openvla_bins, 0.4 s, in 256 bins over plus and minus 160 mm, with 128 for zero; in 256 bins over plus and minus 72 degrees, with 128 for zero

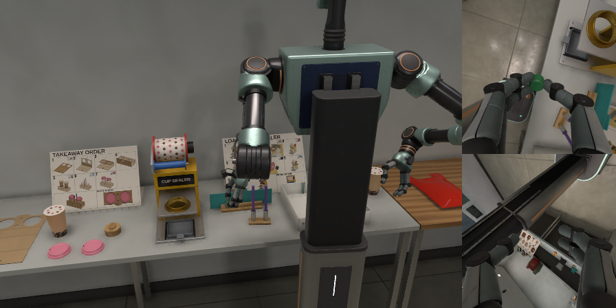R 606 123 1431, -51 80 -30, 77 59 25, 63, tips 0 -41 145, 12 39 147, -12 40 147. L -8 181 1436, -37 86 35, -33 -48 81, 13, tips 0 14 144, 12 -15 146, -12 -17 146. Base. Camera 1760, -3 -91 -42

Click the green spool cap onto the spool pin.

129 128 128 128 128 128 128 128 128 128 128 128 128 128 128 128 129 128 128 128 128 128 0 128 128 128 128 128 128 128 128 128 128 128 128
